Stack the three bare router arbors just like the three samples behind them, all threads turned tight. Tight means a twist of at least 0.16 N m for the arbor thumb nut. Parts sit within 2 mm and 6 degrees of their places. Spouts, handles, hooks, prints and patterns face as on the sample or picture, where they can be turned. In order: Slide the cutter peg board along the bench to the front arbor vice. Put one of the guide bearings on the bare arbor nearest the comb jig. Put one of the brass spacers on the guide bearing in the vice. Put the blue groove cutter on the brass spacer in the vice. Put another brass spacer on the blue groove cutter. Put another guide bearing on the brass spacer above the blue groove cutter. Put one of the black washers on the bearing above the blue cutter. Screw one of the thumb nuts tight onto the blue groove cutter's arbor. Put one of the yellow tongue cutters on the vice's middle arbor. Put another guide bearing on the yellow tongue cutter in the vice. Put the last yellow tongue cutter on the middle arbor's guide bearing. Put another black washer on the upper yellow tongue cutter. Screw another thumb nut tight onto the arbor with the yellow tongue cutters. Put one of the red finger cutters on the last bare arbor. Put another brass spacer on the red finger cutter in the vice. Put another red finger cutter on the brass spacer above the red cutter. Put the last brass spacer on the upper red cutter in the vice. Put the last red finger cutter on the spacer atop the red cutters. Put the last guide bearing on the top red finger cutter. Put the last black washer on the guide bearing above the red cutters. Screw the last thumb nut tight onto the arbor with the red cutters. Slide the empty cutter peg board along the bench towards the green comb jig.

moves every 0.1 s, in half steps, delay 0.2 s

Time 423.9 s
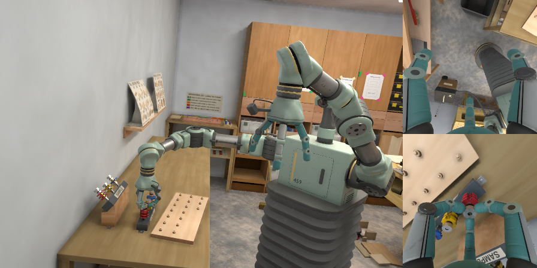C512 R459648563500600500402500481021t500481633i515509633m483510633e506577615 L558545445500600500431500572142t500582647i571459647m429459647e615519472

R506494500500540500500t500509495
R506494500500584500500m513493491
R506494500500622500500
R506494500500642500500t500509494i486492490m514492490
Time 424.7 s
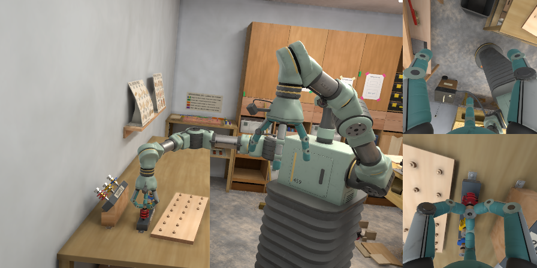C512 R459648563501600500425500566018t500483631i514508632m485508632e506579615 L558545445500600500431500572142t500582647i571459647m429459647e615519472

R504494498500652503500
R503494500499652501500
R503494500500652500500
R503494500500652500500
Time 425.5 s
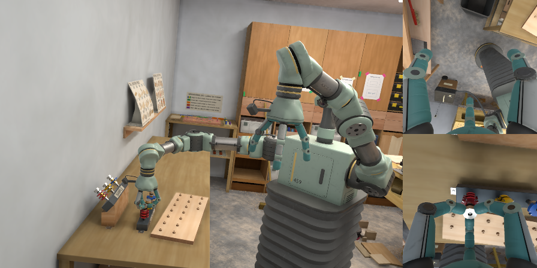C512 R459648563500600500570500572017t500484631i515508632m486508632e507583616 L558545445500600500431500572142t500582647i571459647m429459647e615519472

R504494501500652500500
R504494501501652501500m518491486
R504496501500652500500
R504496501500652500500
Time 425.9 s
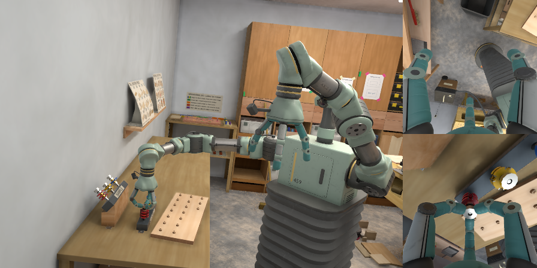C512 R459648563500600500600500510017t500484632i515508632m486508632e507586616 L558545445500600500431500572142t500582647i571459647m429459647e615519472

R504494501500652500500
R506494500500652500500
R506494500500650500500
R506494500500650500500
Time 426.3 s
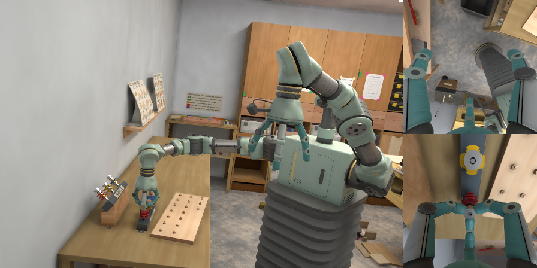C512 R459649563500600500569500427017t500484632i515508632m486508632e507588616 L558545445500600500431500572142t500582647i571459647m429459647e615519472

R506496500500650500500
R506496500500652500500e502528486
R506494500500652500500
R506494500500652500500
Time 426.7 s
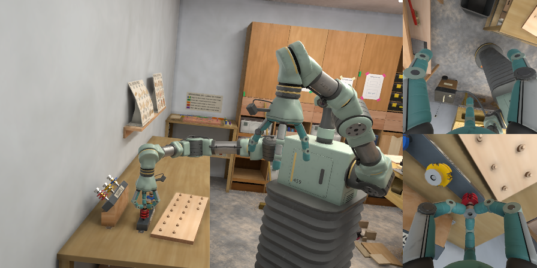C512 R459649563500600500506500400017t500484632i515508632m486508632e507591615 L558545445500600500431500572142t500582647i571459647m429459647e615519472

R506494500500652500500
R506494500500646500500
R504494498500610500500
R504494498500566500500
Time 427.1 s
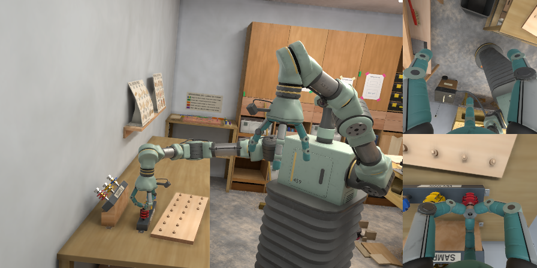C512 R459649563500600500431500427017t500484632i515508632m486508632e508595614 L558545445500600500431500572142t500582647i571459647m429459647e615519472

hold
hold
hold
hold
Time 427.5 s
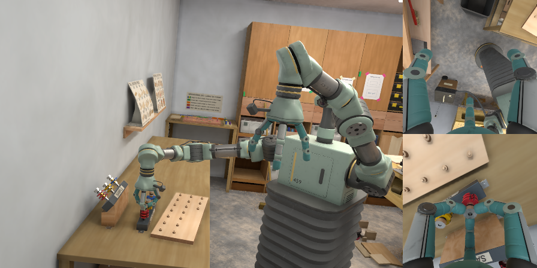C512 R459649563501600500409501458017t500484632i515508632m486508632e508596614 L558545445500600500431500572142t500582647i571459647m429459647e615519472

Rt500510494i484491489m515492489
Rt500504498i493496497m506497497
Rt500499500i500500501m500500501
Rt500498500i501501500m499501500
Rt500497499i502502499m498501499
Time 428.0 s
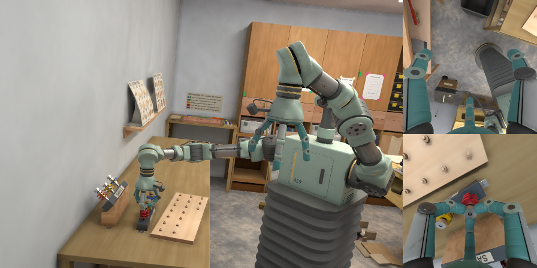C512 R459648563501600500409501459018t500483632i515508632m485509632e508596614 L558545445500600500431500572142t500582647i571459647m429459647e615519472

Rt500497499i503502499m497501499
Rt500495500i504503500m496502499
Rt500497500
Rt500498501
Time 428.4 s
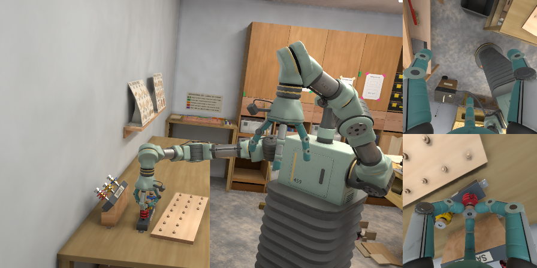C512 R459648563501600500409501458027t500479632i518510632m481511632e508596614 L558545445500600500431500572142t500582647i571459647m429459647e615519472

hold
R503498503499496501500m500500501
R504498501499460501500
R504498501500416500500
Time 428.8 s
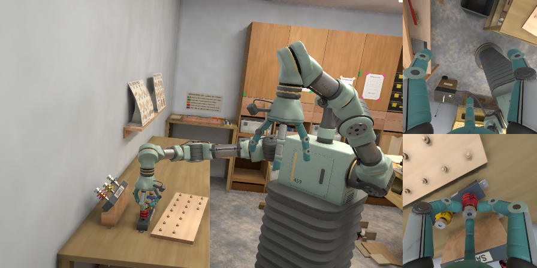C512 R459648563500600500409500458031t500476633i520512633m479512632e508596614 L558545445500600500431500572142t500582647i571459647m429459647e615519472

R503496500501378501500
R503494500500360500500
R503496500500354500500
R504496501500350500500
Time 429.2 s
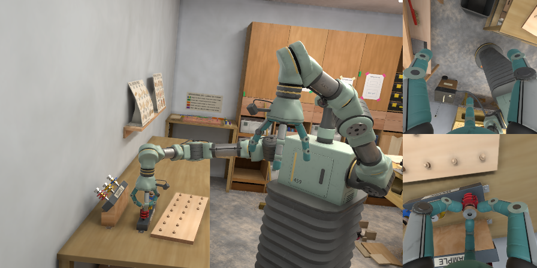C512 R459648563500600500442500419031t500476633i520512633m480512633e508594615 L558545445500600500431500572142t500582647i571459647m429459647e615519472

R504496501500350500500
R504496501500348500500
R503496500500348500500
R503496500500348500500
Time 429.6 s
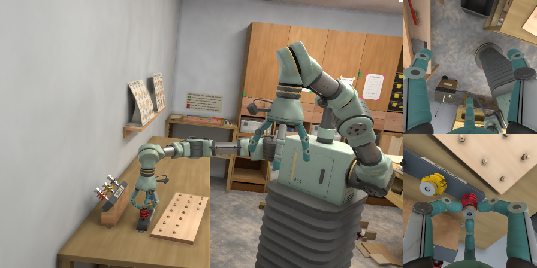C512 R459648563500600500528500404031t500476633i520512633m480512633e507591615 L558545445500600500431500572142t500582647i571459647m429459647e615519472

R503496500500350500500
R503496500500350500500
R504496501500350500500
R504496501500348500500
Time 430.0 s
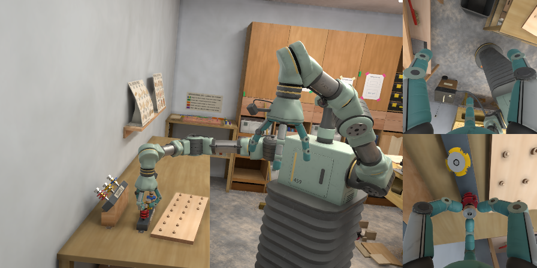C512 R459648563500600500583500445031t500476633i520512633m480512633e507588615 L558545445500600500431500572142t500582647i571459647m429459647e615519472

R504496501500348500500
R503496500500348500500
R504496498500350500500
R503498500500350500500
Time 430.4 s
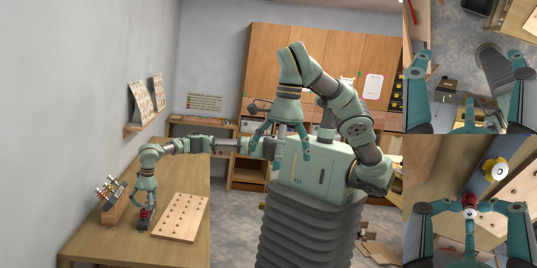C512 R459648563500600500595500532031t500476633i520512633m480512633e507585616 L558545445500600500431500572142t500582647i571459647m429459647e615519472

R503496500500350500500
R503496500500348500500
R504496501500348500500
R504496501500348500500
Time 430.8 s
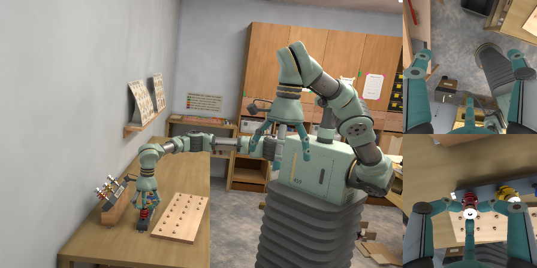C512 R459648563500600501543500590031t500476633i520512633m480512633e507583615 L558545445500600500431500572142t500582647i571459647m429459647e615519472

R504496501499348499500
R503496500499348499500
R503496500500350500500
R503496500500350500500
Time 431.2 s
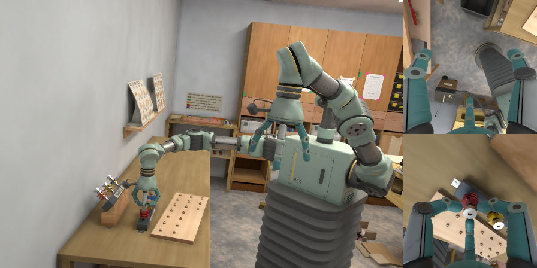C512 R459648563500600500464500593031t500476633i520512633m480512633e506581615 L558545445500600500431500572142t500582647i571459647m429459647e615519472

R504496498500350500500
R503496500500348500500
R504496501500348500500
R504498501500354500500
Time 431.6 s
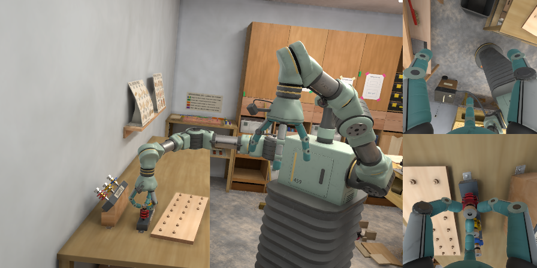C512 R459648563500600500412500548031t500476633i520512633m480512633e506579615 L558545445500600500431500572142t500582647i571459647m429459647e615519472

R503496500500390500500
R504498501500434500500
R503496500500470500500
hold
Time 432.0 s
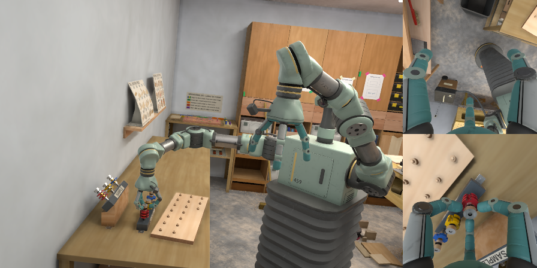C512 R459648563500600500401500485031t500476633i520512633m480512633e506577615 L558545445500600500431500572142t500582647i571459647m429459647e615519472

hold
hold
Rt500504500i497498500m503498500
Rt500505500i496497500m505497500
Rt500505500
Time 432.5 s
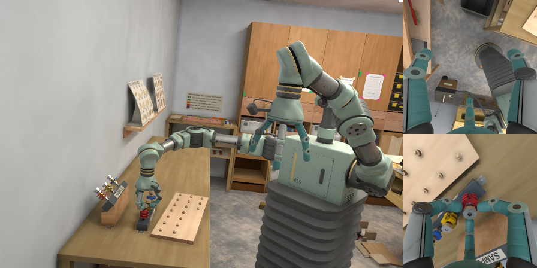C512 R459648563500600500402500480031t500477633i520512633m480512633e506577615 L558545445500600500431500572142t500582647i571459647m429459647e615519472

Rt500504500i496498500m505497500
Rt500499500i495498500m505497500
Ri498499500m500500499
Rt500504496i493496495m508496494
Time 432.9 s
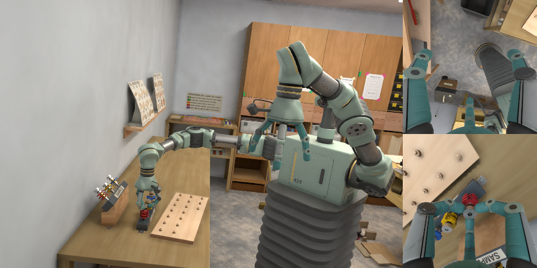C512 R459648563500600500402500480021t500481633i516509633m484509634e506577615 L558545445500600500431500572142t500582647i571459647m429459647e615519472

Rt500511493i486492489m515492488
R504496501500506500500t500512493i485492488m517491488
R506494500499542501500t500509495i487493490m514492490
R504494501499586501500i487494491
R504494501500624500500
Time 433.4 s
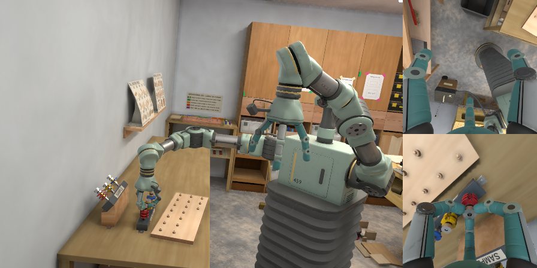C512 R459649563500600500402500482018t500483631i515507632m486508632e506577615 L558545445500600500431500572142t500582647i571459647m429459647e615519472

R504494501500644500500
R506494500500652500500
R506494500500656500500t500510494i484494489m515490488
R506494500500656500500t500511493i483493487m517489486
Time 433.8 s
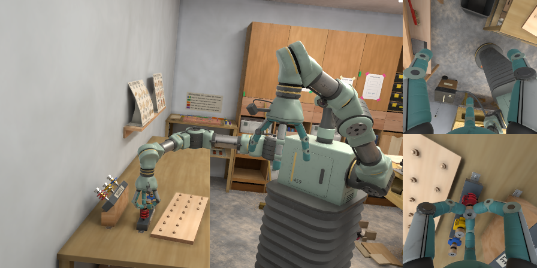C512 R459649563500600500414500551018t500483631i515507632m486509632e506579615 L558545445500600500431500572142t500582647i571459647m429459647e615519472

R506494500500656500500t500512492i481492486m519488485
R504494501501656501500m518488485
R504494501501656501500
R506494500501656501500
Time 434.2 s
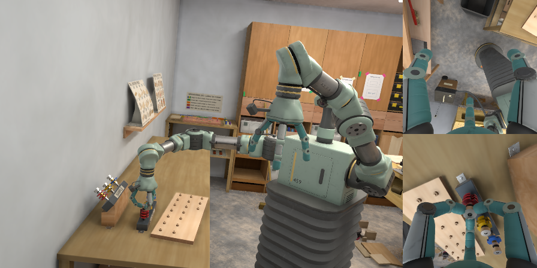C512 R459649563500600500470500595017t500483631i515507631m486509632e506581616 L558545445500600500431500572142t500582647i571459647m429459647e615519472

R504494498500656500500
R504494498499656501500
R504494498499656501500
R506494500500656500500i480494486
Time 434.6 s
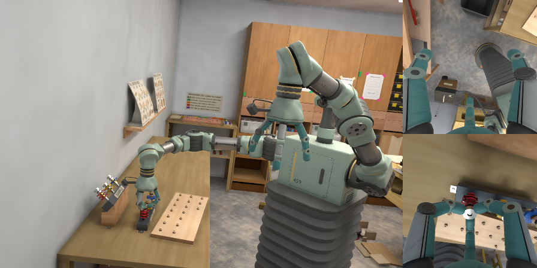C512 R459649563500600500559500581017t500483631i515507631m486509632e507583616 L558545445500600500431500572142t500582647i571459647m429459647e615519472

R506494500500656500500
R504494498500656500500
R504494498501656501500
R504494498500656500500
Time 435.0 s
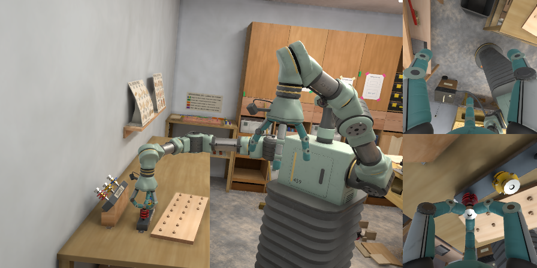C512 R459649563500600500598500521017t500483631i514507631m486508632e507585616 L558545445500600500431500572142t500582647i571459647m429459647e615519472

R504494498500656500500
R504494498500656500500
R504494498500652500500
R504494498500632500500
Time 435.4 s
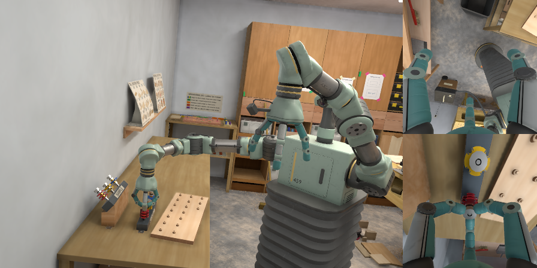C512 R459649563500600500581500442017t500483631i514507631m486508632e507588616 L558545445500600500431500572142t500582647i571459647m429459647e615519472

R503494500500608500500
R503494500500586500500
R503494500500576500500
R503494500500572500500
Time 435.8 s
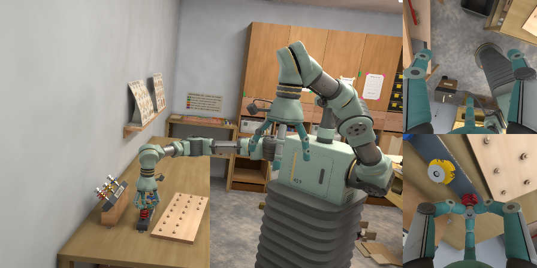C512 R459649563500600500526500403017t500483631i515507631m486509632e507590615 L558545445500600500431500572142t500582647i571459647m429459647e615519472

R503494500500568500500i479496486
R503494500500558500500
R503494500501544501500i478499486m516485485
R503494500500534500500
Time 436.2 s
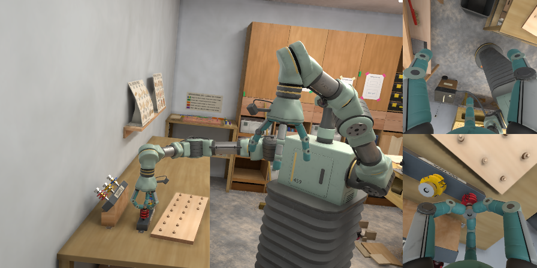C512 R459649563500600500484500401017t500484631i516504631m488511632e508591615 L558545445500600500431500572142t500582647i571459647m429459647e615519472

R503494500500526500500i477500486m515483485
R503496500500496500500
hold
Ri477500486m514482484
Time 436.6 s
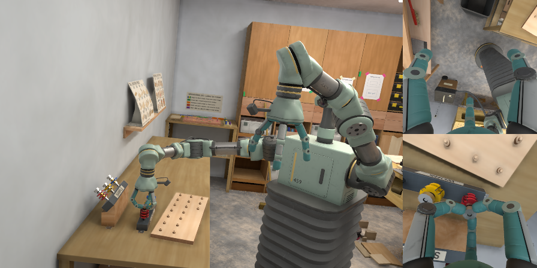C512 R459649563500600500470500405017t500484631i516504631m488512632e508592615 L558545445500600500431500572142t500582647i571459647m429459647e615519472

hold
hold
Rt500509494i483497489m513489489
Rt500503498i495498497m504495497
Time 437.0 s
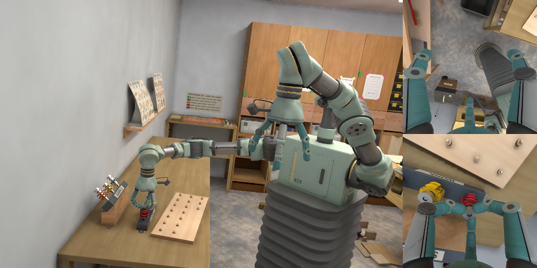C512 R459649563500600500477500403017t500483631i513508631m488510632e507592615 L558545445500600500431500572142t500582647i571459647m429459647e615519472

Rt500500499i503497501m500501501
Rt500499500i504499501m498501501
Rt500498500i504499500m497502500
Rt500497500i505500500m496502500
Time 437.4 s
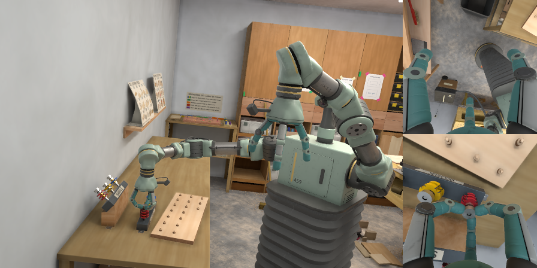C512 R459649563500600500477500403019t500481631i513510632m487511632e507592615 L558545445500600500431500572142t500582647i571459647m429459647e615519472

Rt500494501i508501500m492502500
Rt500496501m493501500
Ri504502501m495500500
Rm498499500
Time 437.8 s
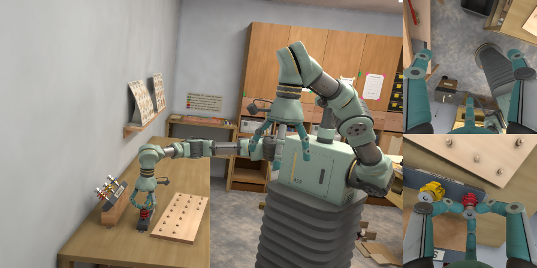C512 R459649563500600500476500403031t500476632i521511632m480513632e507592615 L558545445500600500431500572142t500582647i571459647m429459647e615519472

R506494500
R506480500500502500500
R507464504500504500500
R521456513500508500500
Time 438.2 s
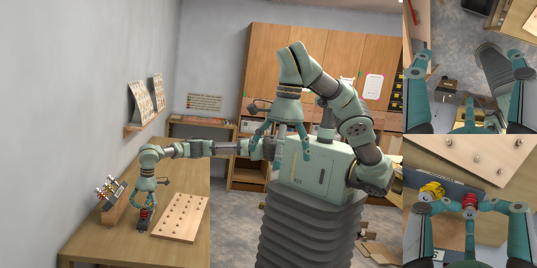C512 R459648563500600500476500403034t500476632i522512633m478513632e507592615 L558545445500600500431500572142t500582647i571459647m429459647e615519472

R539458529500510500500
R567468548500512500500
R589480566500514500500
R605490577500516500500
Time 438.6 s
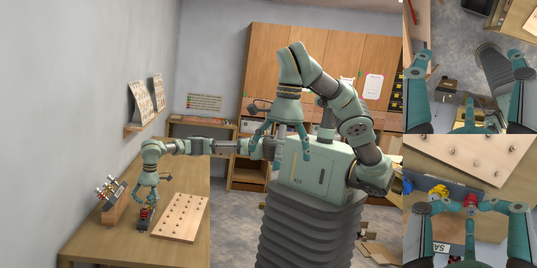C512 R463643566500600500472500404034t500476632i522512633m478513632e509589621 L558545445500600500431500572142t500582647i571459647m429459647e615519472

R611494583500516500500
R613498584500516500500
R613502581500516500500
R610514578501516499500
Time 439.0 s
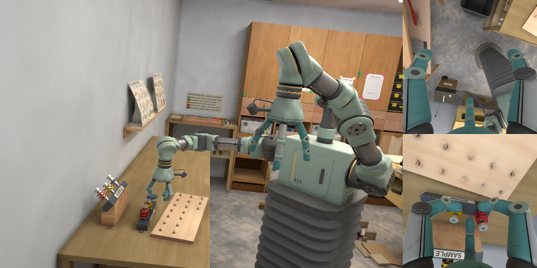C512 R482642580499600500463500407034t500476632i522512633m478513632e516587639 L558545445500600500431500572142t500582647i571459647m429459647e615519472

R602532575501516499500
R587558564500516497500
R570578551499516499500
R546580533499514499500
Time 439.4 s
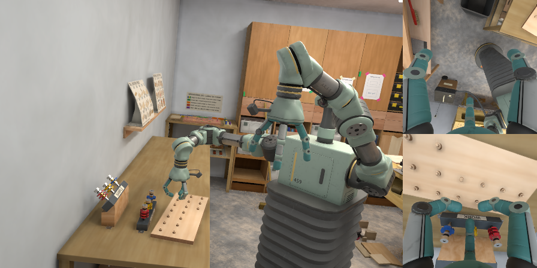C512 R497648591499600500455500411034t500476632i522512633m478513632e525580653 L558545445500600500431500572142t500582647i571459647m429459647e615519472

R527570518500510500500
R513546506500506500500
hold
hold
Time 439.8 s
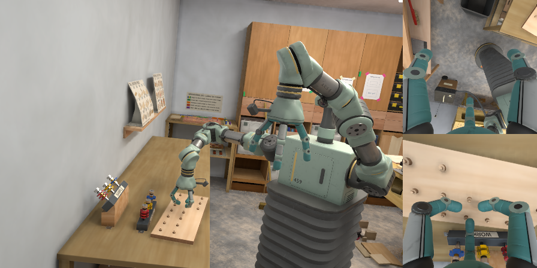C512 R501658594500600500450500413034t500476632i522512633m478513632e528579656 L558545445500600500431500572142t500582647i571459647m429459647e615519472

hold
hold
hold
R503502500t500504500i496498500m503498500
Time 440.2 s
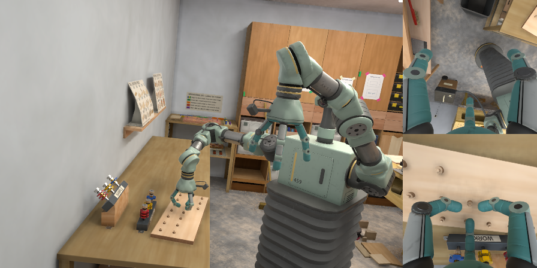C512 R501659594500600500450500414034t500476632i522512633m478513632e527579656 L558545445500600500431500572142t500582647i571459647m429459647e615519472

R503510500t500505500i495498500m504498500
R503520500t500505500i495498500m504498500
R503526500t500503500i496498500m504498500
R503526500t500500499i497498498m502498498
R503522500t500501500i499499500m502499500
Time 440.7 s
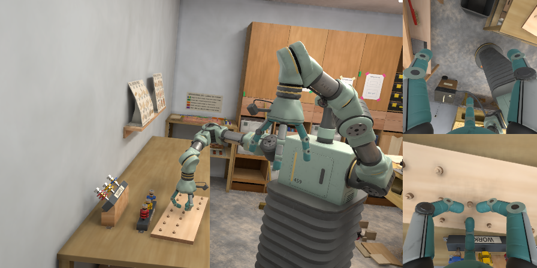C512 R501662594500600500450500414025t500481632i517510633m482511632e527580655 L558545445500600500431500572142t500582647i571459647m429459647e615519472

R501516501i498498499m502499499
R501512501i500500501m501500501
R503508500t500501499i497499499m502499499
R503506500t500500501i501501500m500500501
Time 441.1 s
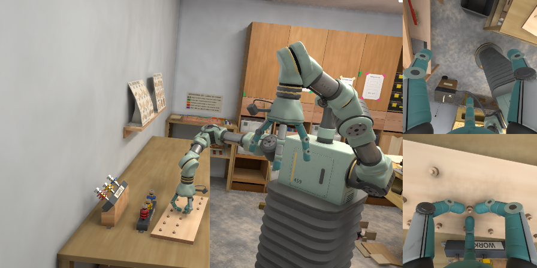C512 R501666594500600500450500414020t500482632i515508632m485509632e527581655 L558545445500600500431500572142t500582647i571459647m429459647e615519472

hold
Rt500500501
Ri501500501
hold
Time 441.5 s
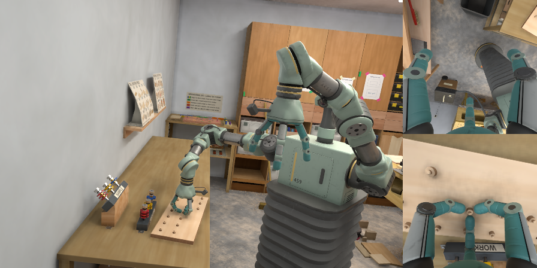C512 R501667594500600500450500414021t500482633i516509633m485509633e526582655 L558545445500600500431500572142t500582647i571459647m429459647e615519472

hold
Rt500505500i496498500m504497500
hold
Rt500505500i495497500m504497500
Rt500505500i495497500m505498500
Rt500502500m505498500
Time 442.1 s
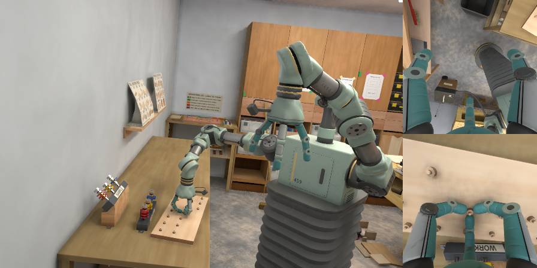C512 R501667594500600500450500414012t500487633i513507633m488507633e526582655 L558545445500600500431500572142t500582647i571459647m429459647e615519472

Rt500500499i499500499m501500499
Rt500506495i491495493m509495493
Rt500513490i483490485m516490485
Rt500517487i479487479m521487479
hold
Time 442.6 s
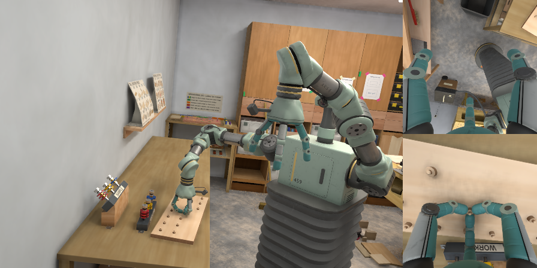C512 R501667594500600500450500414008t500488632i510506632m490506632e526582654 L558545445500600500431500572142t500582647i571459647m429459647e615519472

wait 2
B498498500
B493493500
B485486500
B477478500
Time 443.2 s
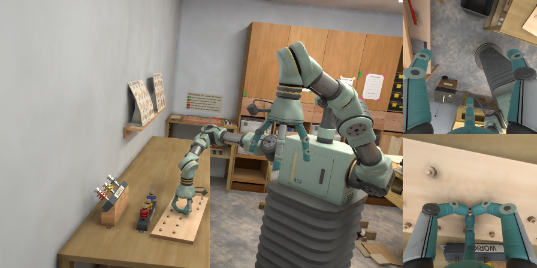C512 R501667594500600500450500413007t500489632i510506632m490506632e526582656 L558545445500600500431500572142t500582647i571459647m429459647e615519473

B470470500
B464463500
B458458500
B454455500
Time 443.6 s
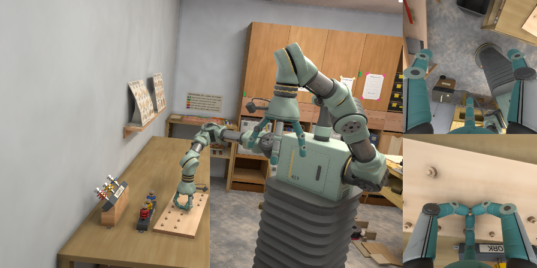C512 R502667614500600500450500413007t500489632i510506632m490506632e527581672 L559545465500600500431500572142t500582647i571459647m429459647e616518490

B451452500
B450450501
B450450501
B451451500
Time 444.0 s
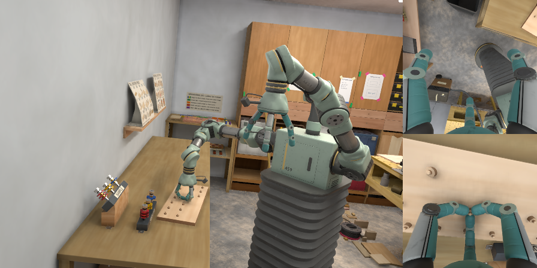C512 R502667638500600500450500413007t500489632i510506632m490506632e527582700 L560545490500600500431500572142t500582647i571459647m429459647e616519517

B453454500
B457457500
B462463500
B468468500
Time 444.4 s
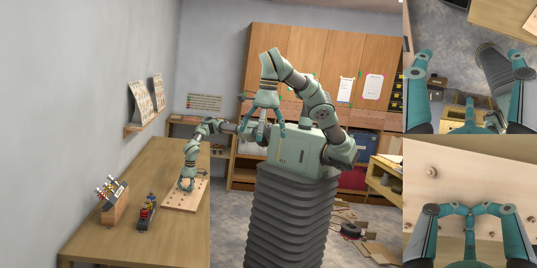C512 R503667669500600500450500413007t500489632i510506632m490506632e528582726 L560545521500600500431500572142t500582647i571459647m429459647e617519544

B474475500
B482482500
B490491500
B497494500
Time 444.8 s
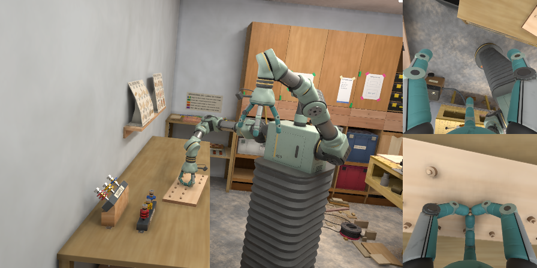C512 R503667682500600500450499413007t500489632i510506632m490506632e528582742 L561545534500600500431500572142t500582647i571459647m429459647e617519560

B499489500
B497478501
B495466501
B493456500
